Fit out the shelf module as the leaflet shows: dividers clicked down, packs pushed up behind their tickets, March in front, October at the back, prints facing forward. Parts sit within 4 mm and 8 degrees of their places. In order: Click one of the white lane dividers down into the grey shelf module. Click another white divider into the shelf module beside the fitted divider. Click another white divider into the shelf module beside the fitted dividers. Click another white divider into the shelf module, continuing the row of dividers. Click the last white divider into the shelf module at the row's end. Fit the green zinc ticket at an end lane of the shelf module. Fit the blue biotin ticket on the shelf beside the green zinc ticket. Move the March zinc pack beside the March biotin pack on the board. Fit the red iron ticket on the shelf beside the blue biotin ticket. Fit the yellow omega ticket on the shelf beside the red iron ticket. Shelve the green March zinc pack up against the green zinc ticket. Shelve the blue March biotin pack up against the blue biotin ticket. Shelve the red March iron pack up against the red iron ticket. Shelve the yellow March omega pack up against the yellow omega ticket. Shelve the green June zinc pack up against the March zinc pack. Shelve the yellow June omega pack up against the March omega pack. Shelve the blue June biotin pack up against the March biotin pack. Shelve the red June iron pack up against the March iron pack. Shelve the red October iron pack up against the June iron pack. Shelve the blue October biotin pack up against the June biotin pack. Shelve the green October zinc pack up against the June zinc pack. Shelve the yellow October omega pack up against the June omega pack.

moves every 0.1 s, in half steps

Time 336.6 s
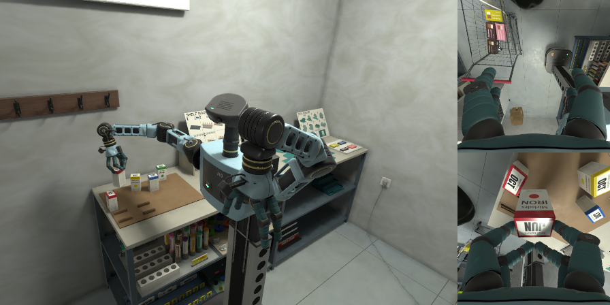C525 R367683585530595494521499598049t518469631i519534631m481509625r481493625e425634604 L517599376500600500440500580112t519566631i519434631m481434631r481566631e564581424

R535498441500382500500
R535498441499382498500
R535498441499382498500
R535498441499382498500
R537498442499384498500
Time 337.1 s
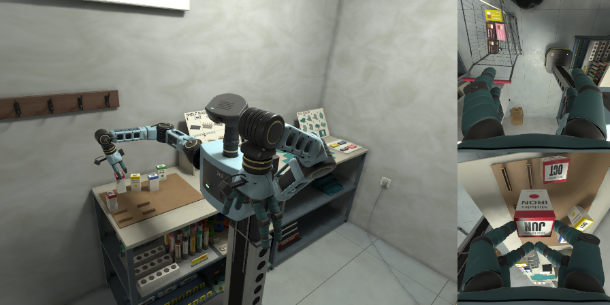C525 R373683573525595519441499581049t518469631i519534631m481509625r481493625e425635603 L517599376500600500440500580112t519566631i519434631m481434631r481566631e564581424

R537498442499384498500
R538498443499384498500
R538500443499382498500
R538500443499382498500
R536500444499384498500e509498509
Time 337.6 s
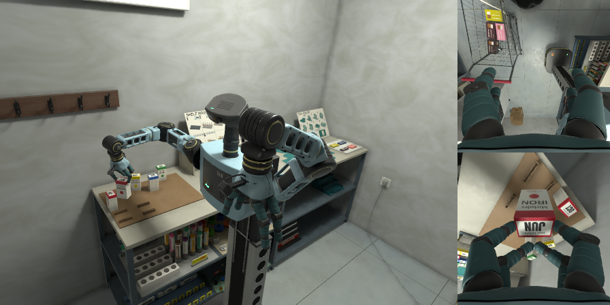C525 R380683562502595532400499510049t518469631i519534631m481509625r481493625e426634604 L517599376500600500440500580112t519566631i519434631m481434631r481566631e564581424

R535498445499386498500e511498510
R534498450499392498500e515498513
R530498458499408498500e514496511
R524500470499430498500e514496511
R516500482499458498500
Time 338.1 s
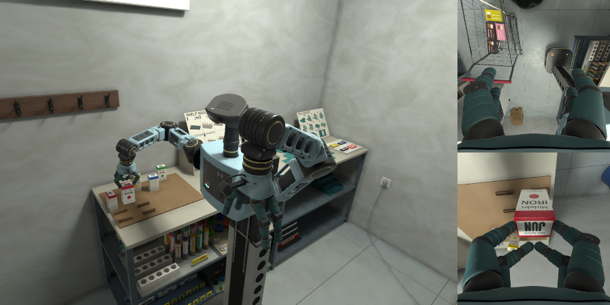C525 R386683552481595526419500442049t518469631i519534631m481509625r481493625e429633606 L517599376500600500440500580112t519566631i519434631m481434631r481566631e564581424

hold
R503498497
hold
hold
hold
